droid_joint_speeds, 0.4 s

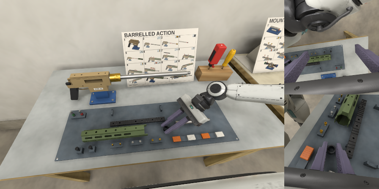R joints 76 59 -109 103 128 -47 90, 358 -139 825, -18 68 -71, 96 26 0, 23. L joints 22 125 37 131 -23 103 -125, 166 256 1210, 0 0 -100, 0 100 0, 128. Torso joints 379. Base. Head -6 51. Camera 146 -8 1343, 63 -7 -78, -10 -99 0

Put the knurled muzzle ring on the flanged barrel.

[0.13, 0.12, 0.10, 0.15, -0.04, -0.10, -0.02, 1.00, 0.00, 0.00, 0.00, 0.00, 0.00, 0.00, 0.00, 0.00, 0.000, 0.000, 0.000, 0.000, 0.00, 0.00]
